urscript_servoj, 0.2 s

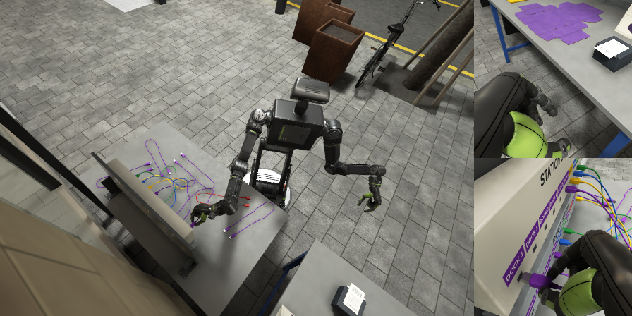R joints 59 11 -5 55 -40 -97 116, 650 -456 207, 51 -32 -80, -51 -86 2, 3, tips 17 35 124, 16 61 125, 7 45 62, -10 43 56, -22 42 51. L joints 8 21 50 122 41 -99 28, 396 453 178, 39 -45 -80, -75 -67 1, 18, tips 15 -23 124, 15 -70 125, 6 -43 74, -10 -41 66, -22 -39 60. Torso joints 458. Base. Camera 984 -277 1310, -57 -2 -82, -15 99 8
servoj([1.0294, 0.1975, -0.0816, 0.9608, -0.6980, -1.6988, 2.0227]) # right
rq_move(247) # right
set_thumb([0.017, 0.035, 0.124]) # right
set_index([0.016, 0.061, 0.125]) # right
set_middle([0.007, 0.045, 0.062]) # right
set_ring([-0.010, 0.043, 0.056]) # right
set_little([-0.022, 0.042, 0.051]) # right
servoj([0.1322, 0.3579, 0.8639, 2.1323, 0.7231, -1.7213, 0.4933]) # left
rq_move(206) # left
set_thumb([0.015, -0.023, 0.124]) # left
set_index([0.015, -0.070, 0.125]) # left
set_middle([0.006, -0.043, 0.074]) # left
set_ring([-0.010, -0.041, 0.066]) # left
set_little([-0.022, -0.039, 0.060]) # left
set_torso([0.458])
set_base([0.000, 0.000, 0.0000])

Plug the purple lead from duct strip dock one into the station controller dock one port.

servoj([1.0239, 0.1995, -0.0806, 0.9693, -0.6944, -1.6891, 2.0209]) # right
rq_move(255) # right
set_thumb([0.018, 0.045, 0.120]) # right
set_index([0.017, 0.049, 0.121]) # right
set_ring([-0.010, 0.044, 0.056]) # right
set_little([-0.021, 0.041, 0.052]) # right
rq_move(205) # left
set_index([0.015, -0.071, 0.125]) # left
set_little([-0.021, -0.039, 0.059]) # left
set_base([0.000, 0.000, 0.0001])
